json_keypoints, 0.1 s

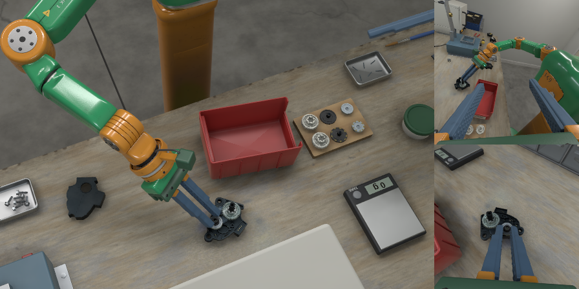R 478 -182 941, 55 44 -71, 61 -79 -1, 12. L 358 117 1235, -23 -90 -36, -92 9 37, 80. Camera 801 -346 1896, -41 21 -88, 40 92 4
{"right": {"points": [412.7, -234.4, 1027.0, 468.5, -169.2, 941.5, 488.3, -194.9, 941.1]}, "left": {"points": [385.6, 225.3, 1278.3, 311.9, 121.0, 1253.9, 404.3, 112.4, 1216.7]}}

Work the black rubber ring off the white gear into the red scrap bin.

{"right": {"points": [416.7, -234.2, 1033.8, 469.0, -169.2, 946.1, 489.6, -194.3, 945.8]}, "left": {"points": [385.7, 225.4, 1278.1, 312.0, 121.1, 1253.7, 404.4, 112.5, 1216.5]}}
